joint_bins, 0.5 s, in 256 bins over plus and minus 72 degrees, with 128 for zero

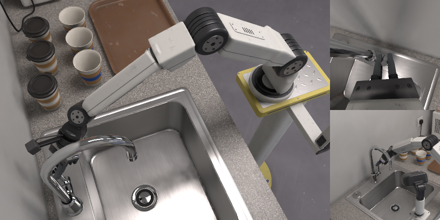R joints 1 49 76 53 25 -68, 783 53 131, 61 32 -72, 42 -91 -5, 11. Camera 632 430 973, -19 -46 -87, -93 36 1

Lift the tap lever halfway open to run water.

128 122 147 202 120 49 1
